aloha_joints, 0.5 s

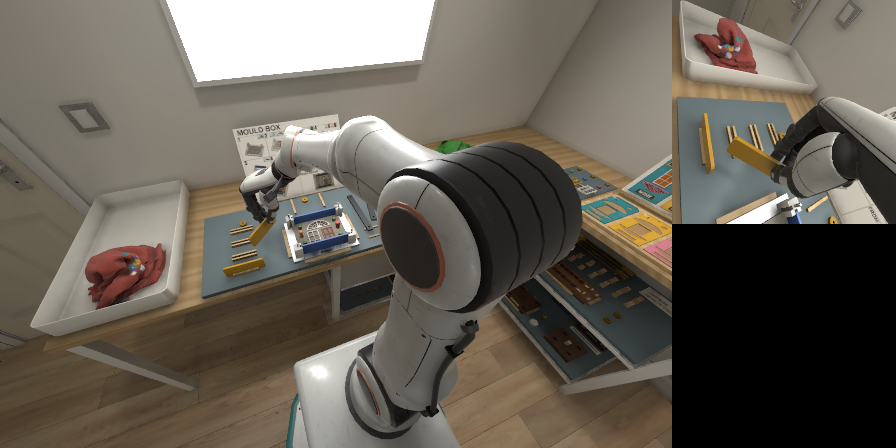R joints -6 -1 116 26 47 -77, 562 162 151, 2 2 -100, 69 72 3, 0, tips 21 55 176, 34 76 179, 9 77 178, -15 60 80, -31 59 73. Torso joints 403. Base. Camera 16 130 669, 64 -23 -73, -34 -94 0
[-0.107, -0.016, 2.025, 0.462, 0.816, -1.339, 0.00, 0.021, 0.055, 0.176, 0.034, 0.076, 0.179, 0.009, 0.077, 0.178, -0.015, 0.060, 0.080, -0.031, 0.059, 0.073, 0.403, 0.000, 0.000, 0.000]

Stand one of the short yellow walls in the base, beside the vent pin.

[0.083, 0.230, 1.744, 0.339, 1.437, -2.182, 0.00, 0.024, 0.081, 0.166, 0.031, 0.063, 0.173, 0.008, 0.066, 0.172, -0.015, 0.060, 0.080, -0.030, 0.059, 0.072, 0.403, 0.000, 0.000, 0.000]
